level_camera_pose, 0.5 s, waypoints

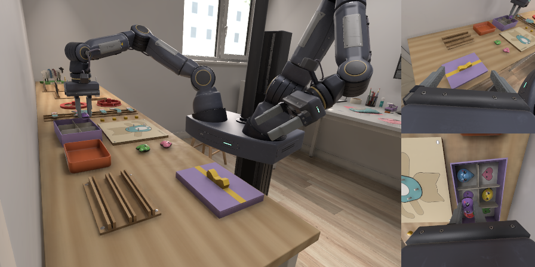R -429 248 880, 0 100 0, -79 0 -61, 24. L 173 159 556, -82 57 -2, -2 0 100, 110. Base. Camera 1115, 2 32 95, 100 -7 0
R393562470500600500421500439024 L543540389418557498498500600110 B500500500

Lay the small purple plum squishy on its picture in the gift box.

R393563470500600500421500439024
